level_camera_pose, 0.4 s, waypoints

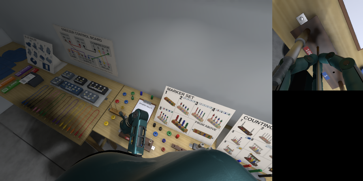R -46 794 269, 0 100 0, 100 0 6, 0, tips 0 -8 152, 9 5 152, -6 4 151. Base. Head -35 52. Camera 1662, 0 79 62, 100 0 0
R488699317500600500600500506000t500500500i500500500m500500500 B500500500 E500500

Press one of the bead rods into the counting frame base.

R488697317501600500600499506000t500511494i485491490m513492491
